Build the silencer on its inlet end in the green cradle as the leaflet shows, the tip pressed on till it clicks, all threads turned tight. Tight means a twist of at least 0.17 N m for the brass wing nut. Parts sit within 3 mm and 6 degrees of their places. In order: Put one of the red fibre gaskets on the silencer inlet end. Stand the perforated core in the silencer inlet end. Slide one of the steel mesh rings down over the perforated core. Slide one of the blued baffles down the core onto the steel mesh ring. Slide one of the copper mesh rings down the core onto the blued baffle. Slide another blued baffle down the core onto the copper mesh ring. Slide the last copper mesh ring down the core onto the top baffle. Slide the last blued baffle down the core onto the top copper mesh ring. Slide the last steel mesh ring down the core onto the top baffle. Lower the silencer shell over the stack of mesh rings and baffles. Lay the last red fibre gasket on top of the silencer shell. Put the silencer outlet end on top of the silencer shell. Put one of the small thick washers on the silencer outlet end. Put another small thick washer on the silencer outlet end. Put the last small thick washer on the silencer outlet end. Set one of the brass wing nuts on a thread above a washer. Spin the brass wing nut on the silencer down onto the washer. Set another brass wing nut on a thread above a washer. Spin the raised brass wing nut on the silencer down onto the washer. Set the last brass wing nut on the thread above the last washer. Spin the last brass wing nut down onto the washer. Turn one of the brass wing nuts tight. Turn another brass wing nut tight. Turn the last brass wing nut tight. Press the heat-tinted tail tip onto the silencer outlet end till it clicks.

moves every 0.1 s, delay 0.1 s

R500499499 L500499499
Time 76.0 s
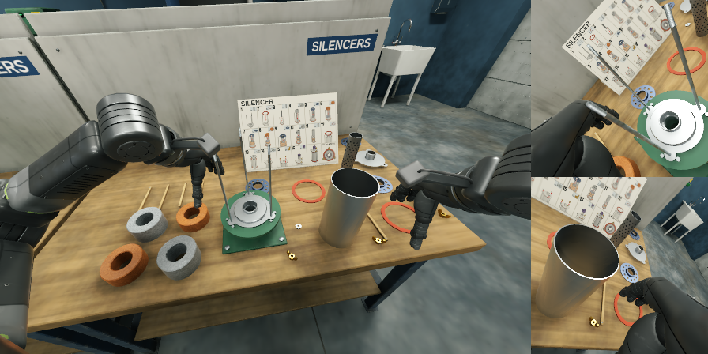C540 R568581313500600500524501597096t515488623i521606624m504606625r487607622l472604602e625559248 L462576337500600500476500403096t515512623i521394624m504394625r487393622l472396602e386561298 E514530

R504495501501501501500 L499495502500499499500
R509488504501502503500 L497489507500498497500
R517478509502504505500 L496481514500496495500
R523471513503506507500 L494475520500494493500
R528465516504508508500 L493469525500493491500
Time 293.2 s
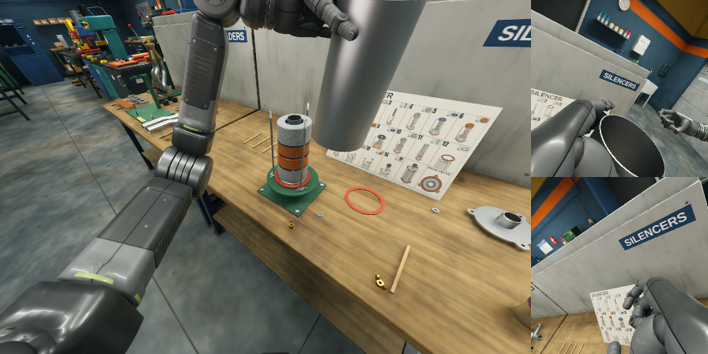C541 R619515318431534564568501573029t516516607i516577608m506544574r490540566l479539559e625532198 L535499341574535443436514425096t514516621i524375615m502398626r486401621l472399604e452554329 E523532

L478468535500493500500
L474484542500492500500
L472503546500491500500
L472514545500490500500
L475520541500491500500
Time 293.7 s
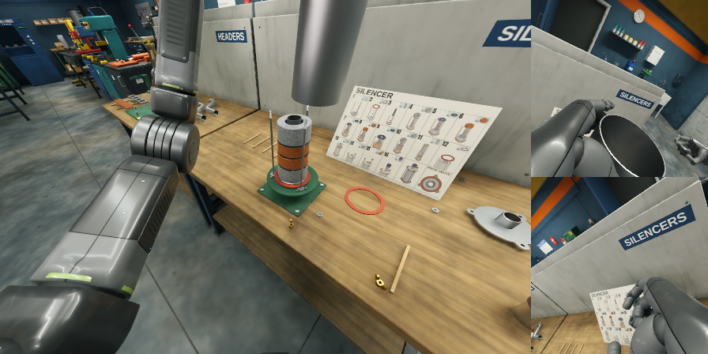C541 R619515318431534564568501573029t516516607i516577608m506544574r490540566l479539559e625532198 L524491362581536454446514417096t514516621i524375615m502398626r486401621l472399604e448545329 E523532

L478518534500493500500
L483513525501495500500
L488508517501496500500
L494503508
L497499502500499500500
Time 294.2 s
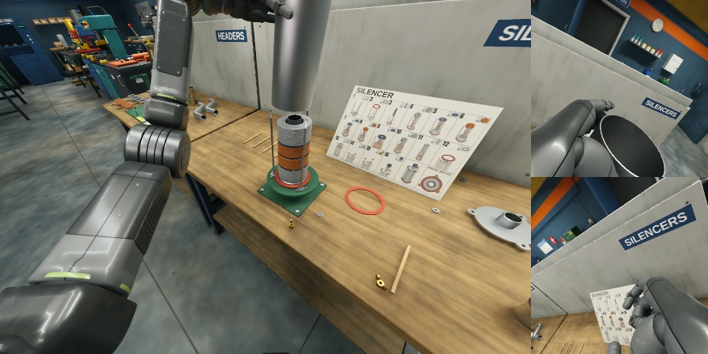C541 R619515318431535564568501573029t516516607i516577608m506544574r490540566l479539559e626532198 L516499377585536462455514412096t513516621i524375615m502398626r486401621l472399604e444548329 E523532

hold
hold
hold
hold
L499497497
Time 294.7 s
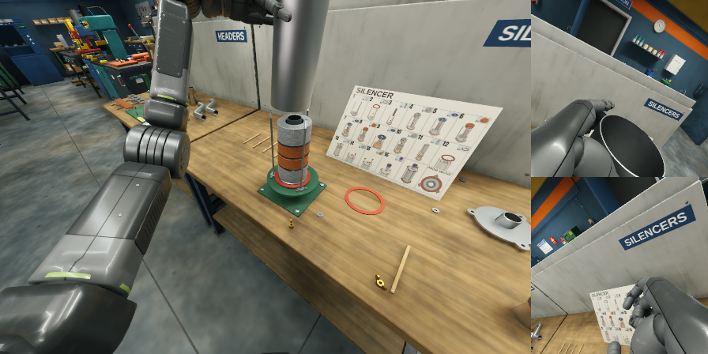C541 R619515318431535564568501573029t516516607i516577608m506544574r490540566l479539559e626532198 L516500378586536463456514411096t514516621i524375615m502398626r486401621l472399604e444548329 E523532

hold
hold
hold
L497504500499500497500
L496511502498500495500
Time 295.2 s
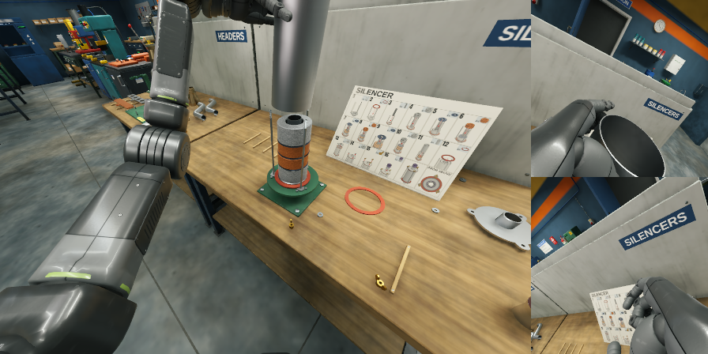C541 R619515318431535564568501573029t516516607i516577608m506544574r490540566l479539559e626532198 L516500378586536463456514411096t514516621i524375615m502398626r486401621l472399604e444549329 E523532

L495516503497500495500
L495514503497500495500
L496513501498500496500
L498511499
L499510498
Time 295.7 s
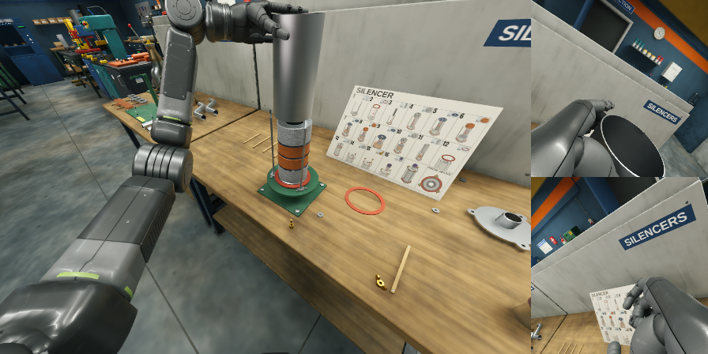C541 R619515318431535563568501573029t516516607i516577608m506544574r490540566l479539559e626532198 L515508379588527462457514411096t513516621i524375615m502398626r486401621l472399604e442560329 E523532

L499510498
L498512499
L498514499
L498517499
L498518498
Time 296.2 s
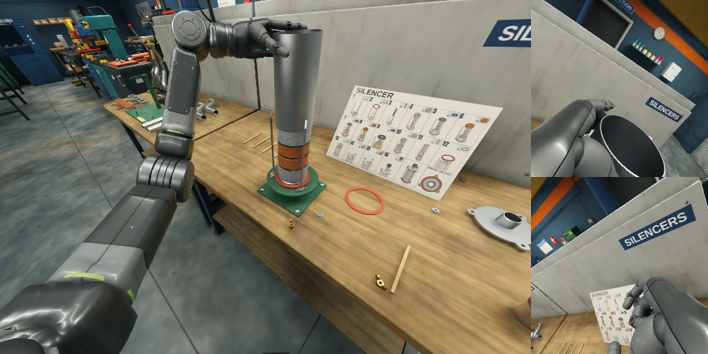C541 R619515318431535563568501573029t516516607i516577608m506544574r490540566l479539559e626532198 L515516379588527461457514411096t513516621i524375615m502398626r486401621l472399604e440567328 E523532

L498517499
L499514499
L499507499
hold
hold
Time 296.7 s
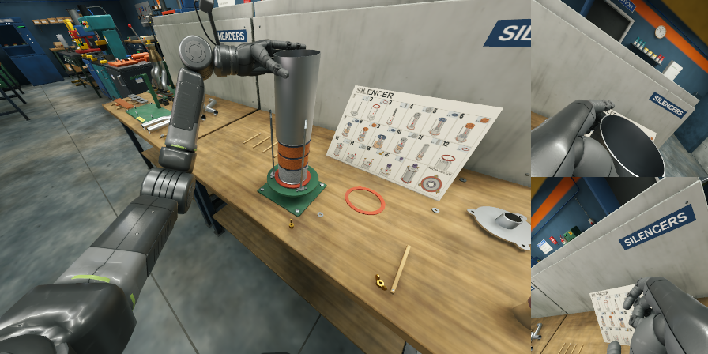C541 R619515318431535563568501573029t516516607i516577608m506544574r490540566l479539559e626532198 L515524379588527461457514411096t513516621i524375615m502398626r486401621l472399604e439573327 E523532

L498497498
hold
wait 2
L499498499500499499500
L499499499
L499501499
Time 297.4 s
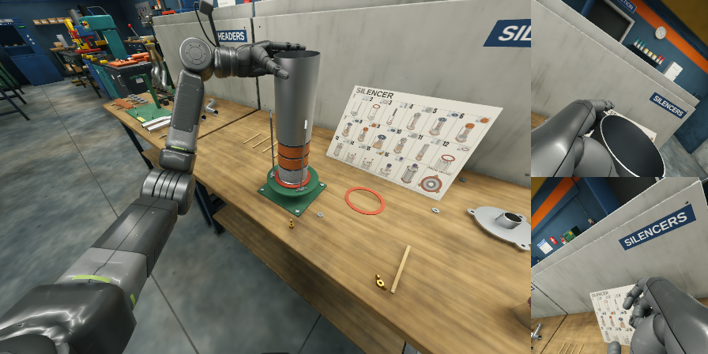C541 R619515318431535563568501573029t516516607i516577608m506544574r490540566l479539559e626532198 L515524379589526462458514410096t513516621i524375615m502398626r486401621l472399604e439574327 E523532

L498502499
L498504499500500499500
L498504498
L500506498
L499493499
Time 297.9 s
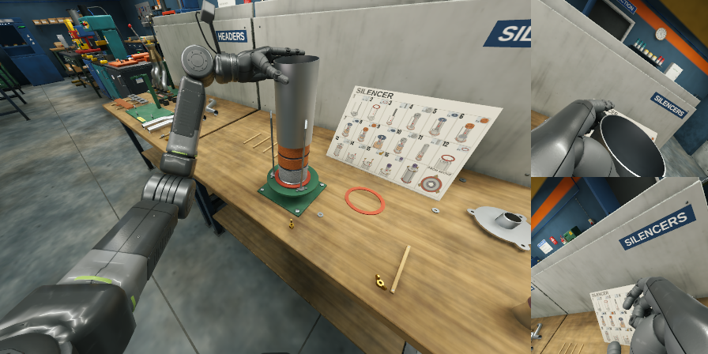C541 R619515318431535563568501573029t516516607i516577608m506544574r490540566l479539559e626532198 L515527379589525462458514410096t514516621i524375615m502398626r486401621l472399604e439576327 E523532

hold
hold
hold
hold
hold
L499495499
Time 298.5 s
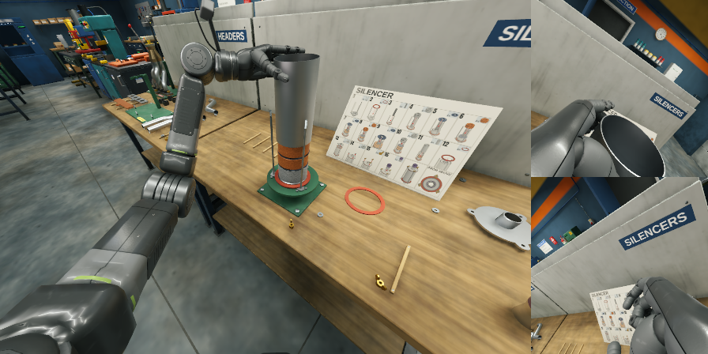C541 R619515318431535564568501573029t516516607i516577608m506544574r490540566l479539559e626532198 L515525379589525462458514410096t514516621i524375615m502398626r486401621l472399604e439575327 E523532

L499493499
L499494498
hold
hold
hold
hold
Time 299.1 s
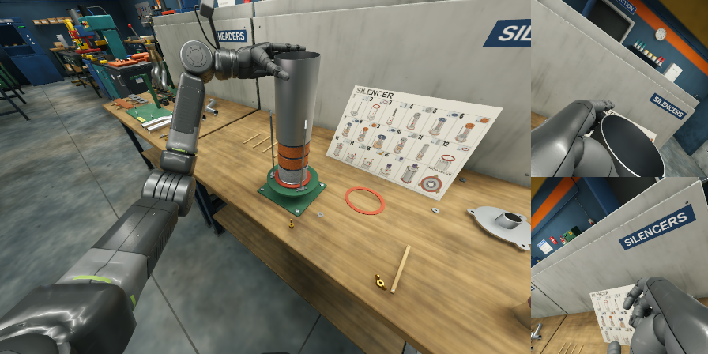C541 R619515318431535563568501573029t516516607i516577608m506544574r490540566l479539559e626532198 L515524379589525462458514410096t514516621i524375615m502398626r486401621l472399604e439574327 E523532

hold
L498498499500500499500
hold
L499499499500501499500
L499501499
L499503499
L498504499
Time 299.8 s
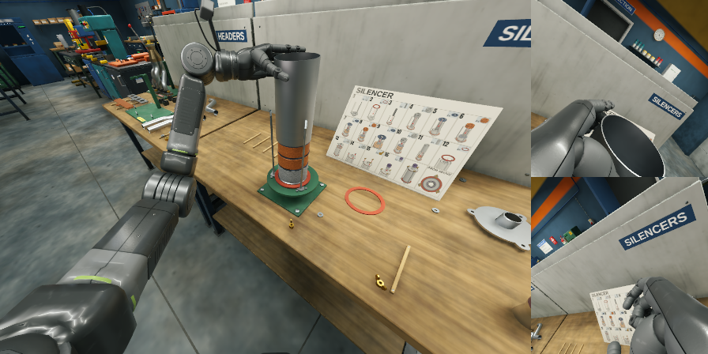C541 R619515318431535564568501573029t516516607i516577608m506544574r490540566l479539559e626532198 L515525379589524461457514411096t514516621i524375615m502398626r486401621l472399604e439576327 E523532

L498503499
L498503499
L499503498
L499503498
L498503499
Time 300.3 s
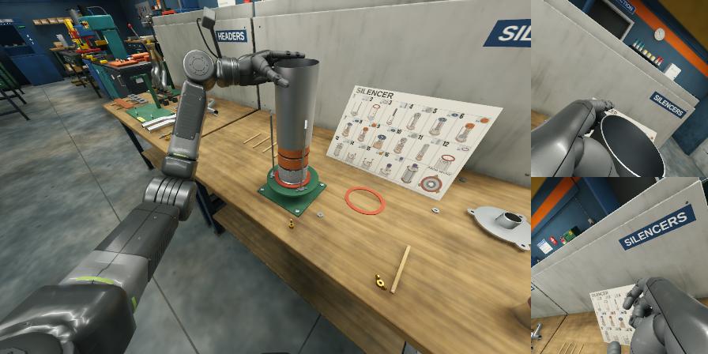C541 R619515318431535563568501573029t516516607i516577608m506544574r490540566l479539559e626532198 L515528379589524461457514411096t514516621i524375615m502398626r486401621l472399604e439578326 E523532

L498503499
L498503499
L499503499
L499503499
L499503498
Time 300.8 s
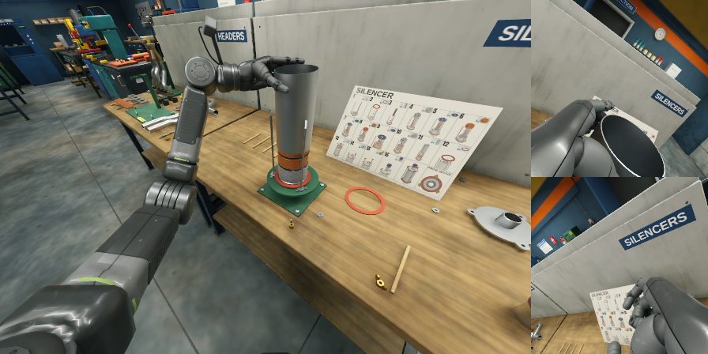C541 R619515318431535563568501573029t516516607i516577608m506544574r490540566l479539559e626532198 L515532379589524462457514411096t514516621i524375615m502398626r486401621l472399604e438580325 E523532

L499503498
L498503499
L498504499
L498503499
L499503499
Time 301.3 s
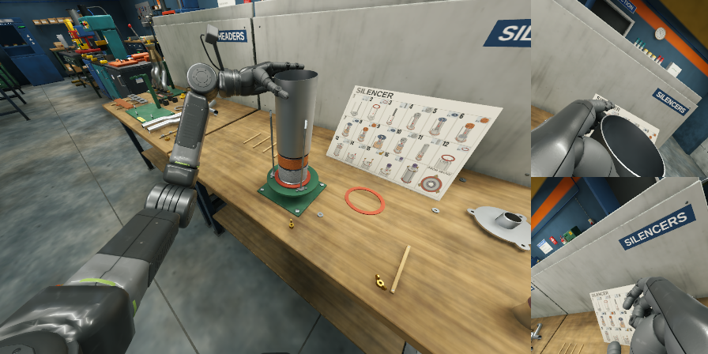C541 R619515318431535563568501573029t516516607i516577608m506544574r490540566l479539559e626532198 L515535379589524461457514411096t514516621i524375615m502398626r486401621l472399604e438582325 E523532

L499503499
L499503499
L498503499
L498503498
L498503498
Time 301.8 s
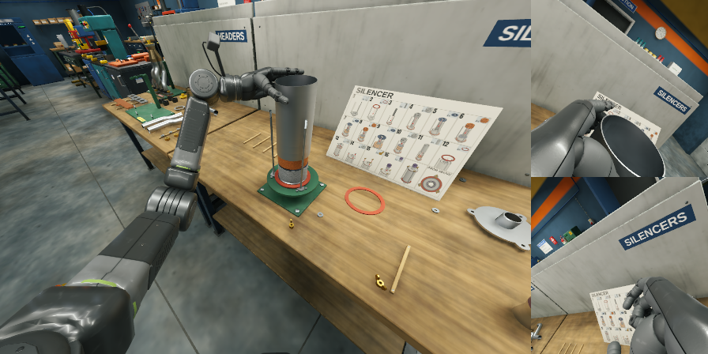C541 R619515318431535563568501573029t516516607i516577608m506544574r490540566l479539559e626532198 L515538379589524461457514411096t514516621i524375615m502398626r486401621l472399604e437585324 E523532

L499503499
L499503499
L499503499
L498503499
L498503499
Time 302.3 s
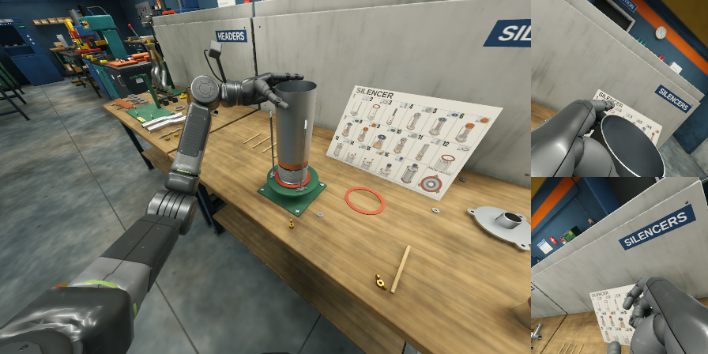C541 R619515318431535563568501573029t516516607i516577608m506544574r490540566l479539559e626532198 L515541379589524461457514411096t514516621i524375615m502398626r486401621l472399604e437586323 E523532

L498503499
L499503499
L499504499
L499503499
L498503499
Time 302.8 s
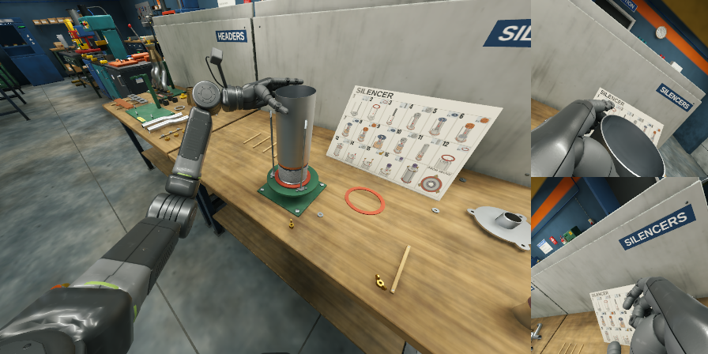C541 R619515318431535563568501573029t516516607i516577608m506544574r490540566l479539559e626532198 L515544379589524461457514411096t514516621i524375615m502398626r486401621l472399604e437588322 E523532

L498503498
L499504498
L499503499
L499503499
L498503499
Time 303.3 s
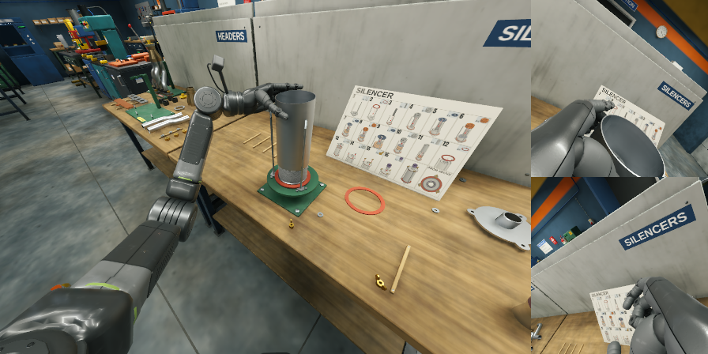C541 R619515318431535563568501573029t516516607i516577608m506544574r490540566l479539559e626532198 L515547379589524461457514411096t514516621i524375615m502398626r486401621l472399604e436591321 E523532

L499503499
L499503499
L499503499
L498503499
L498502499
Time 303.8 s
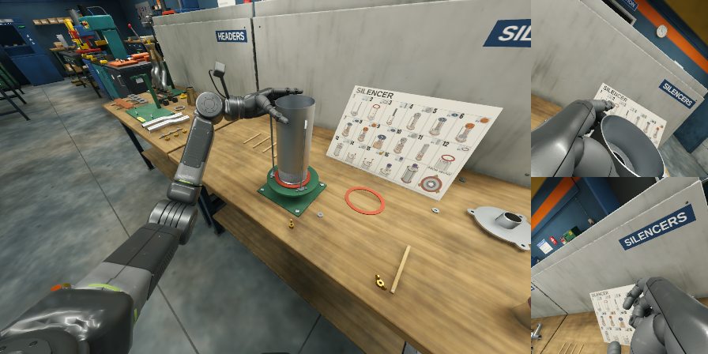C541 R619515318431535563568501573029t516516607i516577608m506544574r490540566l479539559e626532198 L515550379589524461457514411096t514516621i524375615m502398626r486401621l472399604e436592320 E523532

L498503499
L499503499
L499503499
L499503499
L498503499
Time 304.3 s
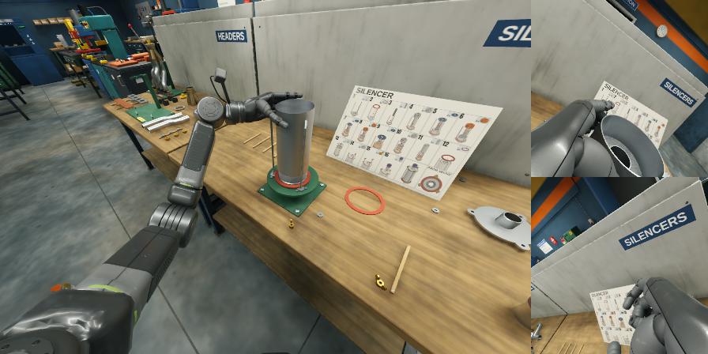C541 R619515318431535563568501573029t516516607i516577608m506544574r490540566l479539559e626532198 L515553379589524461457514411096t514516621i524375615m502398626r486401621l472399604e436594319 E523532

L498503498
L498503499
L499504499
L499504499
L499503499
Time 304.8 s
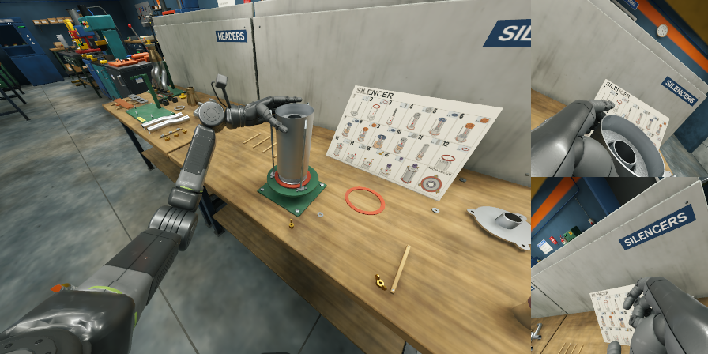C541 R619515318431535563568501573029t516516607i516577608m506544574r490540566l479539559e626532198 L515556379589524461457514411096t514516621i524375615m502398626r486401621l472399604e435596318 E523532

L498502499
L498503499
L499503499
L499503499
L499503499
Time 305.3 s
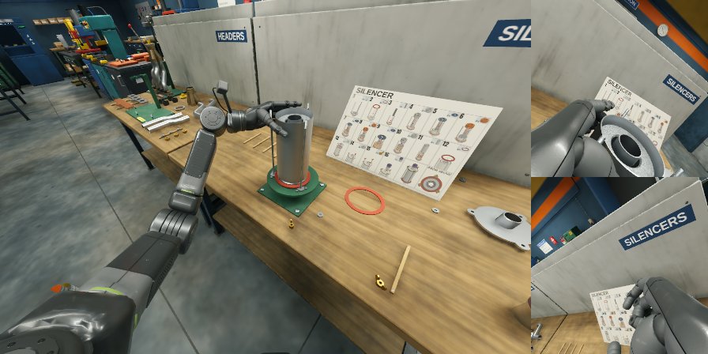C541 R619515318431535563568501573029t516516607i516577608m506544574r490540566l479539559e626532198 L515560379589524461457514411096t514516621i524375615m502398626r486401621l472399604e435598317 E523532

L498504499
L499503499
L499502499
hold
hold
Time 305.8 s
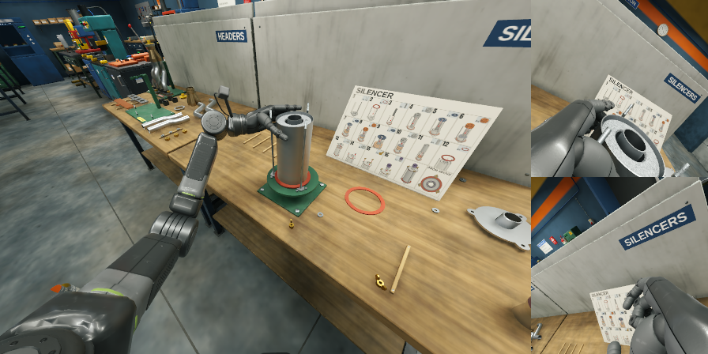C541 R619515318431535564568501573029t516516607i516577608m506544574r490540566l479539559e626532198 L515562379589524462458515411096t515516621i524375615m502398626r486401621l472399604e435599316 E523532

L499501499t499488503i499500500m501512501r502510501
Lt499495502m501505501r501505501
Lt499500500i500499500m499500500r499500500
Lt499500500i501498499m500499500r499499500l500499499
Lt499500499i501497498m500498500r500498500l500498498
Lt499502499i500497498m500498500r500498500l500497498
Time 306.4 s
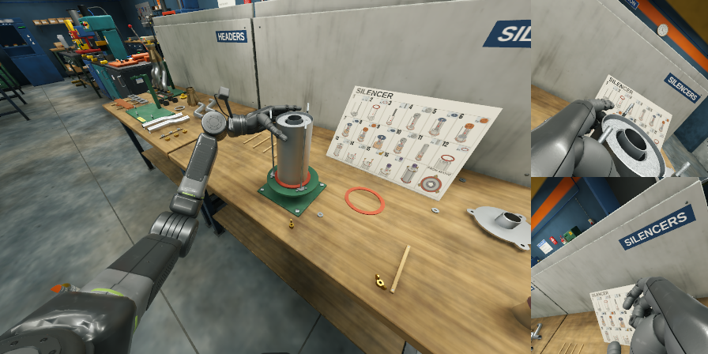C541 R619516318431535564568501573029t516516607i516577608m506544574r490540566l479539559e626532198 L515562380589524461457515411096t515518621i524375614m502396626r486399621l472399604e435599317 E523532

Lt500504497i500497497m500497499r500497500l500495497
Lt500505497i498503501m500490495r501489497l500493496
Lt500502498i498508504m501491495r501487495l500493495
Li498507503l500494496
Li499504501r501496498
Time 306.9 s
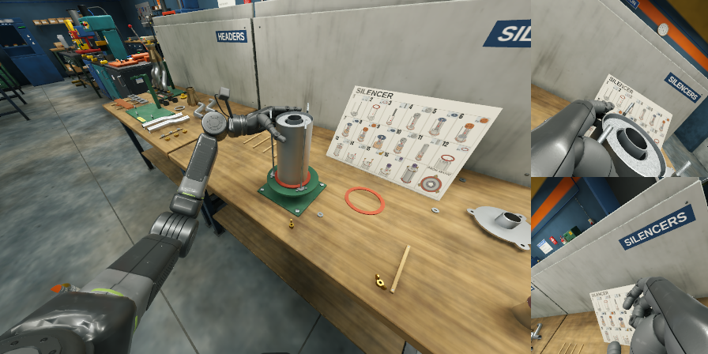C541 R619516318431535564568501573029t516516607i516577608m506544574r490540566l479539559e626532198 L515563380589524461457514411096t515522618i522379617m503387622r487388618l472391599e435599317 E523532

Li499499499m501499499
Li500498497
hold
Li500500498
Li500502500
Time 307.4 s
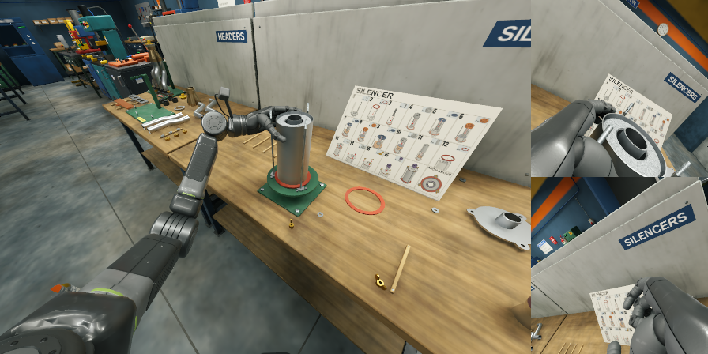C541 R619515318431535564568501573029t516516607i516577608m506544574r490540566l479539559e626532198 L515563380589524461457514411096t515521618i521383618m504385620r487384616l471388596e435599317 E523532

L499499499i500502502
hold
Li500501501
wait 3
L499499500
hold
L499499500
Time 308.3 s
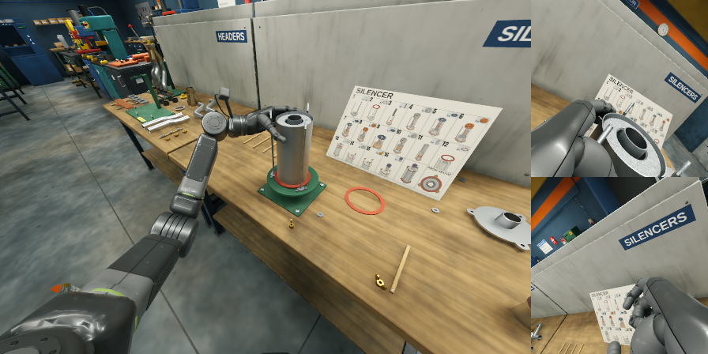C541 R619515318431535564568501573029t516516607i516577608m506544574r490540566l479539559e626532198 L515563380589524461457514411096t515522618i521385619m504385620r487384616l471388596e435599317 E523532

hold
hold
L491496503
L483493507
L477491509
L475491510
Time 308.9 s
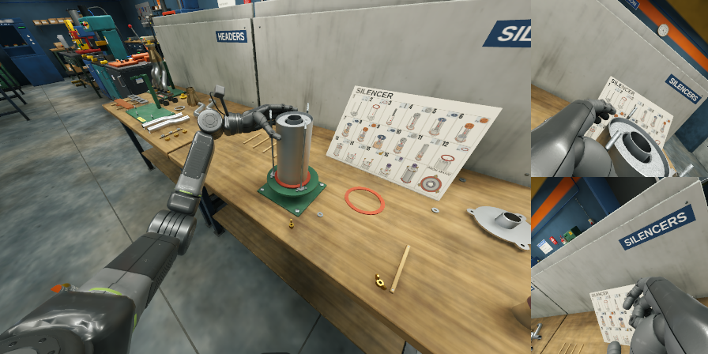C541 R619515318431535564568501573029t516516607i516577608m506544574r490540566l479539559e626532198 L510561382589524461457514411096t515522618i521385619m504385620r487384616l471388596e433597318 E523532

L473488512
L471484513
L469480513
L469479513
L474481511
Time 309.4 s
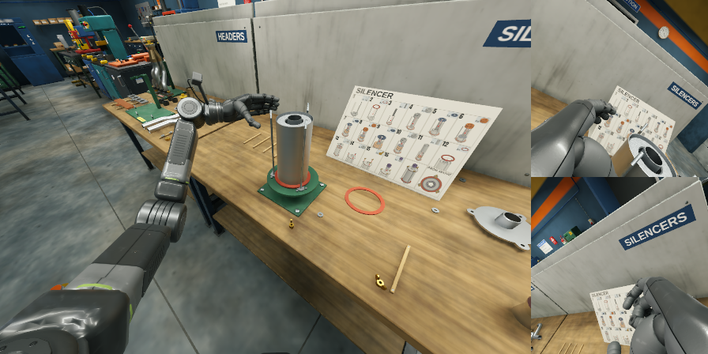C541 R619515318431535564568501573029t516516607i516577608m506544574r490540566l479539559e626532198 L496554389589524461457514411096t515522618i521385619m504385620r487384616l471388596e430591320 E523532

L481486508
L490492504
hold
hold
hold
hold
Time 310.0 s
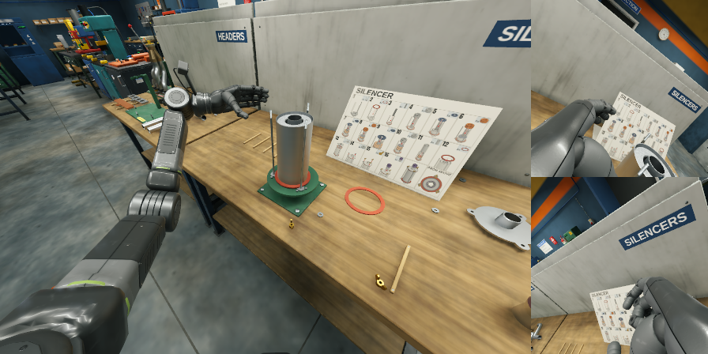C541 R619515318431535564568501573029t516516607i516577608m506544574r490540566l479539559e626532198 L490550392589524461457514411096t515522618i521385619m504385620r487384616l471388596e428584323 E523532

L499499499
Lt500499501i499501501m500507501r500502500
Lt500496503i497504503m500533499r500523504l501508505
Lt500493505i495507504m501558482r501560490l503536510
Lt500491504i495508503m502558461r502567465l506566492
Li497506502m501535462r502545449l506561461
Lt501497501r502516464l505531456
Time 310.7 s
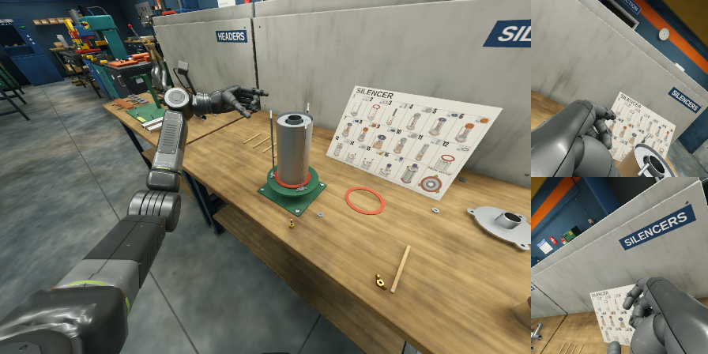C541 R619515318431535564568501573029t516516607i516577608m506544574r490540566l479539559e626532198 L490550392589524461457514411074t515512623i515394623m505453586r489457584l478455588e428584323 E523532

Ll502506474
Lm501501494
Lr500500496l501500496
Lr500500498l500500498
L500497499501500501500t500489502i500511502m500500499r500500498l500500498
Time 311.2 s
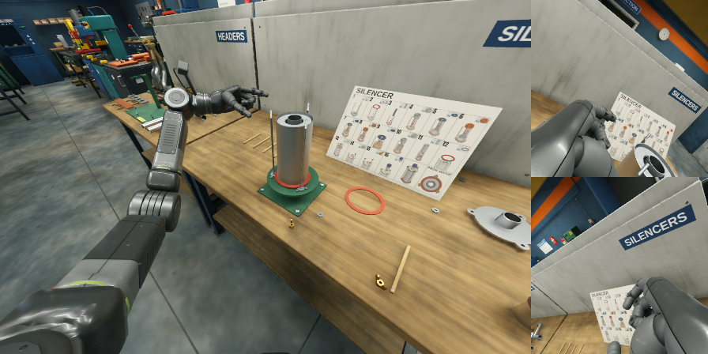C541 R619515318431535564568501573029t516516607i516577608m506544574r490540566l479539559e626532198 L490550392589524461457514411072t515512623i515394624m507456575r490460567l479461560e428584323 E523532

L500492498503500503500t500484501i500517500
L502487497505501506500t500485498i500516496
L505482496507501509500t500488492i500512489
L513481492509502512500t500488484i501512484
L525484486510502514500t500490486i501510488
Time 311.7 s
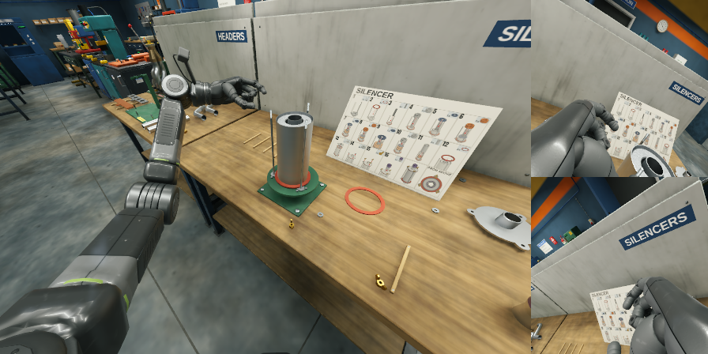C541 R619515318431535564568501573029t516516607i516577608m506544574r490540566l479539559e626532198 L492545391586536463455517412040t516492619i515417617m506456574r490460566l479461560e429579325 E523532

L537489480511502515500t500490490i501510494
L545493475511502514500t501489496i501509499
L549495473511503514500t501493499i501505500
L549496473511503514500t501496500i501505500
L549496473511502514500i500502499
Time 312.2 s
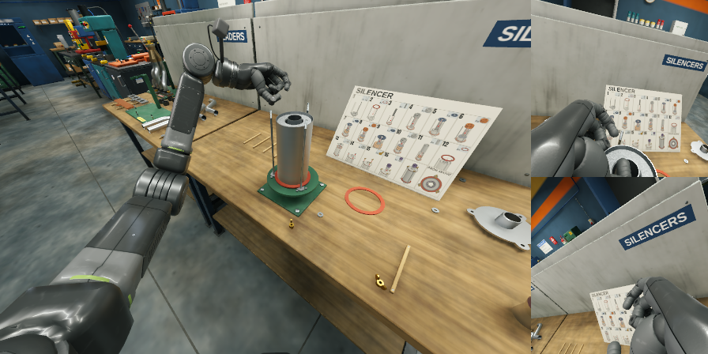C541 R619515318431535564568501573029t516516607i516577608m506544574r490540566l479539559e626532198 L513542380571564469446521419018t517476607i517431608m506456574r490460566l479461560e435573327 E523532

L549497472510502514500t500496498i501508497m500500498r500499498l500500498e524483504
L549497473510502514500t500499500i500501500m500501500r500500499l500500499e526480503
L549496473511502514500t500498499i500502500
L550498472511502514500t501490497i501508497m500500498r500500498l500500499
L550500472511502514500t500499500i500499500m500499500r500500501l500500501
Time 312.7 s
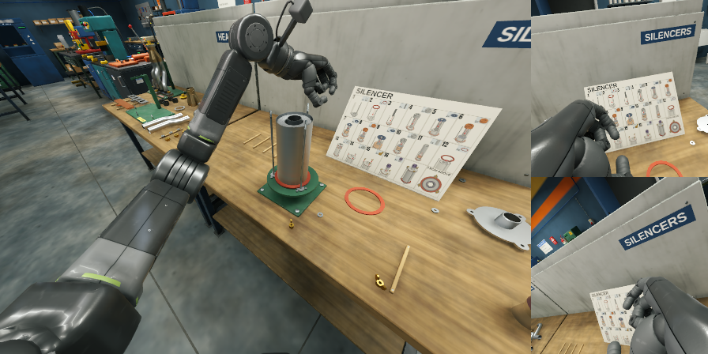C541 R619516319431535564568501573029t516516607i516577608m506544574r490540566l479539559e626532198 L541542365548586483437521426008t517471605i518438606m506457573r490460565l479461559e453561329 E523532

L548507473511503514500
L544516476511503513500t500504502i499494503
L538528479510502512500
L529538483508501510500
L519546488506501508500
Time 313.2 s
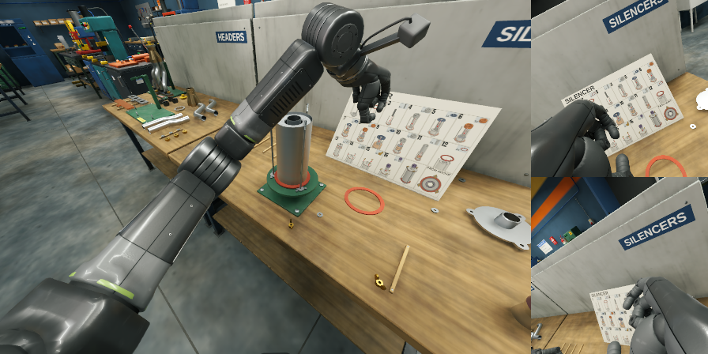C541 R619516319431534564568501573029t516516607i516577608m506544574r490540566l479539559e625532198 L562554354526596498429518432012t517472606i517434608m506456574r490460566l479461560e469558326 E523532

L510551493504501506500
L504553496503501504500e496527499
L501554498503501503500
L500553499503500503500
L501554498502500503500
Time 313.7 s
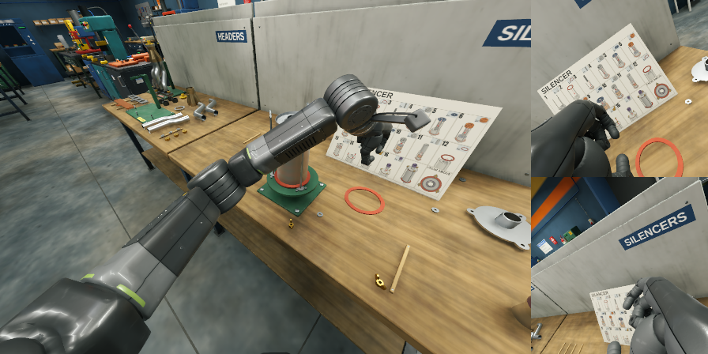C541 R619515319431535563568501573029t516516607i516577608m506544574r490540566l479539559e625531198 L565579352519598503427516434012t517472606i517434608m506456574r490460566l479461560e468569325 E523532

L501554498502501503500
L500554498503501503500
L500551498503500503500e496522493
L500546498502500503500
L500538499502500502500
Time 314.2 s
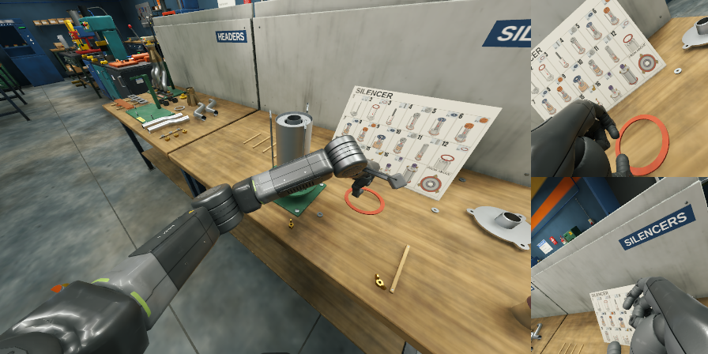C541 R619515319431534564568501573029t516516607i516577608m506544574r490540566l479539559e625532198 L566607352513599508426515435012t517472606i517434608m506456574r490460566l479461560e465584322 E523532

L500528499
L499518499501500501500
L499507500
hold
hold
